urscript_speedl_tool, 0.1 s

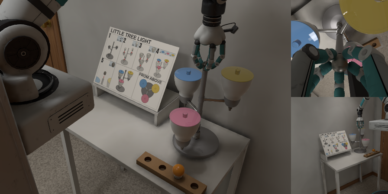R 220 462 908, 0 100 0, -55 0 -83, 27, tips 0 -21 146, 21 -7 147, 13 18 146, -13 17 146, -20 -7 147. Base. Camera 845, 0 55 83, 100 0 0

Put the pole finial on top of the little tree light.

speedl(in_tool([-0.001, 0.000, -0.006, 0.00, 0.00, -1.94]), a=5)
rq_move(201)
set_thumb([0.000, 0.000, 0.000])
set_index([0.004, 0.000, -0.009])
set_middle([0.000, 0.000, 0.000])
set_ring([0.000, 0.003, -0.009])
set_little([-0.003, -0.001, -0.009])
set_base([0.000, 0.000, 0.00])
